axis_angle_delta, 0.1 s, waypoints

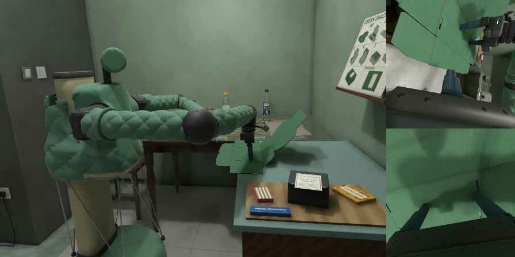R 756 71 15, 6 0 -100, 0 -100 0, 110. L 573 203 49, 47 -70 -55, 0 -62 79, 0. Base. Camera 754 -1243 463, -21 95 -23, 98 20 -6

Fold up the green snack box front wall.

right position: 0.2 -0.1 -1.0; rotation: 0.06 -0.83 -0.56 0.7; gripper: 11.0
left position: -0.2 -0.8 -0.5; rotation: 0.07 -0.12 0.99 0.4; gripper: 0.1
base: 0.0 0.0 0.0
